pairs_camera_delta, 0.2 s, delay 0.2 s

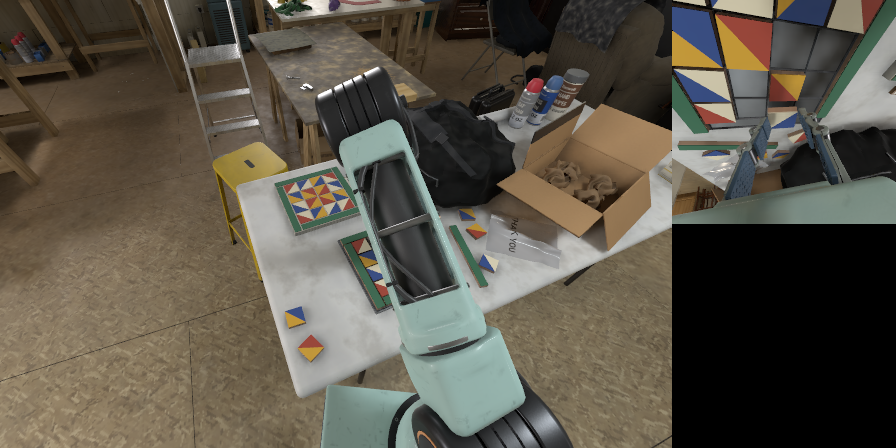R 234 44 928, 35 22 91, -71 -57 41, 49. Base. Camera 798, 0 -64 -77

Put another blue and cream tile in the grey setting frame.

position x=-3 y=+8 z=+5 grip=-9 | base forward=+0 left=+0 turn_left=+0.0
